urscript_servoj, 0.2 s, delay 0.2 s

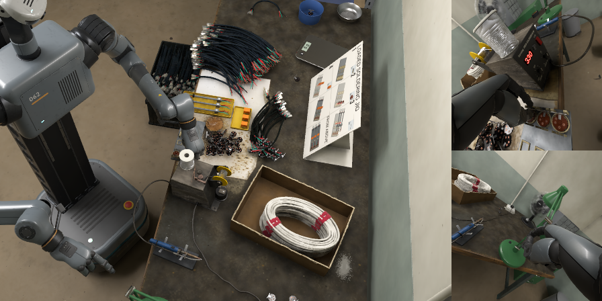R joints -6 64 -15 131 26 -49 41, 528 -266 955, 26 5 -96, 94 20 26, 0, tips 35 77 94, 30 110 120, 6 40 64, -13 37 60. L joints -24 32 -9 124 30 -57 -6, 414 282 780, 0 0 -100, -93 38 0, 0, tips 16 -37 123, 24 -56 125, 6 -44 67, -13 -41 60. Torso joints 678. Base. Camera 1079 -409 2322, -32 44 -84, 76 64 4
servoj([-0.0984, 1.1128, -0.2690, 2.2925, 0.4456, -0.8476, 0.7133]) # right
rq_move(255) # right
set_thumb([0.035, 0.077, 0.094]) # right
set_index([0.030, 0.110, 0.120]) # right
set_middle([0.006, 0.040, 0.064]) # right
set_ring([-0.013, 0.037, 0.060]) # right
servoj([-0.4122, 0.5536, -0.1578, 2.1699, 0.5168, -0.9900, -0.1029]) # left
rq_move(255) # left
set_thumb([0.016, -0.037, 0.123]) # left
set_index([0.024, -0.056, 0.125]) # left
set_middle([0.006, -0.044, 0.067]) # left
set_ring([-0.013, -0.041, 0.060]) # left
set_torso([0.678])
set_base([0.000, 0.000, 0.0000])

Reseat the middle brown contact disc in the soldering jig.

servoj([-0.1001, 1.1132, -0.2679, 2.2940, 0.4444, -0.8475, 0.7136]) # right
set_thumb([0.035, 0.077, 0.095]) # right
set_middle([0.006, 0.041, 0.065]) # right
servoj([-0.4591, 0.5843, -0.1278, 2.2794, 0.5476, -1.0343, -0.0971]) # left
set_thumb([0.017, -0.036, 0.123]) # left
set_index([0.024, -0.057, 0.125]) # left
set_middle([0.006, -0.044, 0.073]) # left
set_ring([-0.013, -0.040, 0.065]) # left
set_base([0.000, 0.000, 0.0001])
